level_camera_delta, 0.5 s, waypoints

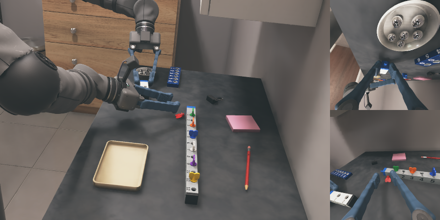R 53 476 927, 88 32 36, 37 3 -93, 33. L -26 495 1101, 5 71 -71, 100 0 8, 24. Camera 525, 4 47 88, 100 -8 0

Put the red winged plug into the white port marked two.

R503514501497525496500 L500500500500500500476
